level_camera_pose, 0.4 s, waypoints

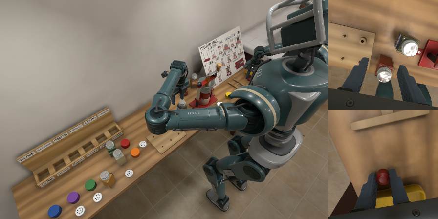R 575 888 1039, 1 100 0, -63 1 77, 22. L 42 724 690, -1 100 0, 77 1 64, 50. Base. Camera 905, -3 76 65, 100 4 0
R644722510501600500437501577022 L510681422499600500577501564050 B500500500

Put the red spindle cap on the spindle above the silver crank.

R643716509501600500436501577012
